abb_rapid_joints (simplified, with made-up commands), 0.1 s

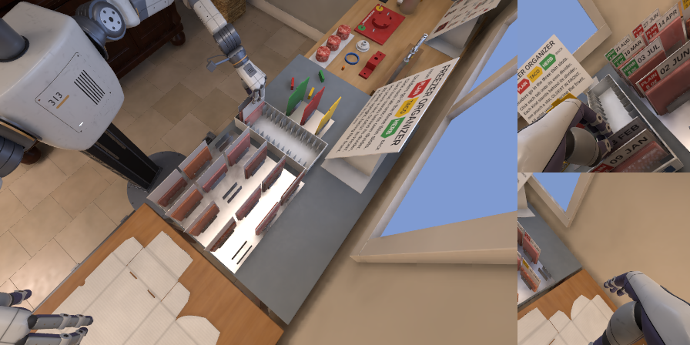R joints 107 78 -61 109 -91 100 -151, 450 -401 465, 0 0 -100, 100 0 0, 96, tips 15 -12 123, 21 106 124, 4 106 125, -13 107 122, -28 104 102. L joints 25 78 -33 120 61 -47 23, 503 325 152, 12 -4 -99, -93 34 -12, 0, tips 15 -41 123, 24 -52 125, 7 -51 125, -10 -43 56, -22 -42 51. Torso joints 710. Base. Camera 730 -209 906, -12 33 -94, 93 37 1
T_ROB_R: MoveAbsJ [106.9,78.0,-61.1,108.6,-91.0,100.0,-150.5], v10, fine, tool0;
T_ROB_R: g_MoveTo 96.0;
T_ROB_R: Set_thumb [14.9,-12.0,123.1];
T_ROB_R: Set_index [21.1,105.7,124.2];
T_ROB_R: Set_middle [3.9,106.3,125.3];
T_ROB_R: Set_ring [-12.5,106.7,121.6];
T_ROB_R: Set_little [-28.1,104.4,102.2];
T_ROB_L: MoveAbsJ [24.7,78.1,-32.9,120.5,60.8,-47.3,22.8], v10, fine, tool0;
T_ROB_L: g_MoveTo 0.0;
T_ROB_L: Set_thumb [15.3,-41.1,123.4];
T_ROB_L: Set_index [23.7,-51.7,125.4];
T_ROB_L: Set_middle [6.6,-51.3,125.2];
T_ROB_L: Set_ring [-10.2,-42.7,56.1];
T_ROB_L: Set_little [-21.9,-42.0,51.0];
Set_torso [709.9];
Set_base [0.0,0.0,0.0];

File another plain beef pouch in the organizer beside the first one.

T_ROB_R: MoveAbsJ [106.8,78.0,-61.2,108.5,-91.0,99.9,-150.6], v10, fine, tool0;
T_ROB_L: MoveAbsJ [25.2,77.3,-33.0,120.2,60.6,-47.9,22.7], v40, fine, tool0;
T_ROB_L: Set_thumb [15.3,-39.1,123.4];
T_ROB_L: Set_index [23.1,-53.8,125.4];
T_ROB_L: Set_middle [6.5,-53.2,125.2];
T_ROB_L: Set_ring [-10.6,-42.2,55.6];
T_ROB_L: Set_little [-21.2,-41.1,51.7];
